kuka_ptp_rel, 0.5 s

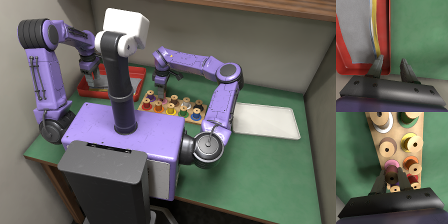R joints 108 15 71 85 82 94 130, 514 -11 866, 0 0 -100, -100 7 0, 32. L joints 162 8 -6 109 9 -62 96, 468 314 927, 0 -1 -100, -99 12 0, 48. Torso joints 636. Base. Camera -422 -210 1699, 69 12 -71, 19 -98 2

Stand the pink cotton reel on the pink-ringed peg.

R: PTP_REL {A1 -1.19, A2 -0.12, A3 -0.36, A4 -0.02, A5 -0.54, A6 -1.15, A7 0.67}
R: GRIP(22.4)
